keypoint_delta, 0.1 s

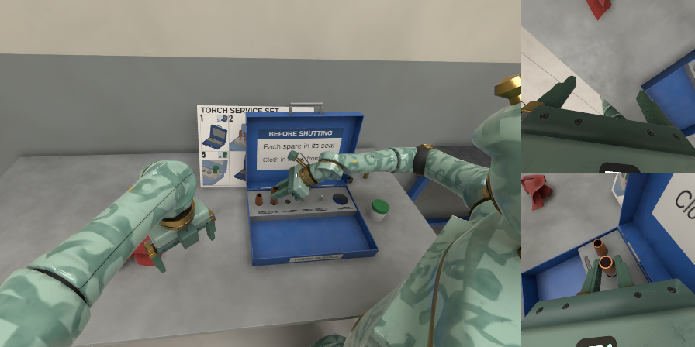R 80 604 551, -71 70 10, 15 0 99, 24. L -136 499 276, 0 100 0, 75 0 66, 110. Base. Camera 688, 4 69 73, 100 -5 0

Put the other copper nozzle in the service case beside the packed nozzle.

R501509500500500505499500493 L500500500 B500500500
